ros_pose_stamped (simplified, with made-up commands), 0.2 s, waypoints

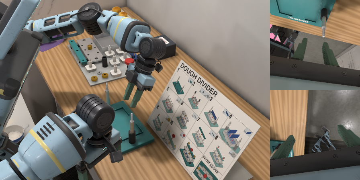R 468 -363 1058, 0 0 -100, -64 -77 0, 110. L 534 -22 1024, -37 -22 -90, 52 -86 0, 39. Base. Camera 577 -953 1789, -2 79 -61, 100 2 -1
right_pose: {position: {x: 0.4682, y: -0.3634, z: 1.0581}, orientation: {x: 0.940, y: -0.340, z: 0.000, w: 0.000}}
right_gripper: {position: 0.1100}
left_pose: {position: {x: 0.5342, y: -0.0219, z: 1.0236}, orientation: {x: 0.940, y: 0.261, z: -0.212, w: 0.060}}
left_gripper: {position: 0.0390}
base: {forward: 0.0000, left: 0.0000, turn_left: 0.000}

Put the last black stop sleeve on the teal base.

right_pose: {position: {x: 0.4683, y: -0.3626, z: 1.0583}, orientation: {x: 0.941, y: -0.340, z: 0.000, w: 0.001}}
left_pose: {position: {x: 0.5212, y: 0.0240, z: 1.0186}, orientation: {x: 0.935, y: 0.278, z: -0.211, w: 0.063}}
base: {forward: 0.0000, left: 0.0001, turn_left: 0.000}
